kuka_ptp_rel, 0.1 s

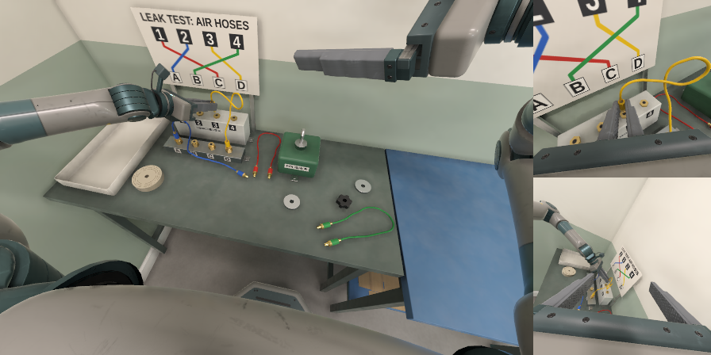R joints 75 26 -26 143 -110 87 18, 473 -3 1295, 51 81 -29, 83 -38 41, 128. L joints 76 73 -88 121 -141 32 48, 674 321 975, 78 -35 -51, -42 -91 -1, 14. Torso joints 683. Camera 126 16 1398, 56 12 -82, 20 -98 0

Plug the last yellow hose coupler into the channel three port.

L: PTP_REL {A1 -0.09, A2 -0.07, A3 0.00, A4 -0.13, A5 -0.07, A6 -0.08, A7 0.01}
L: GRIP(0.0)
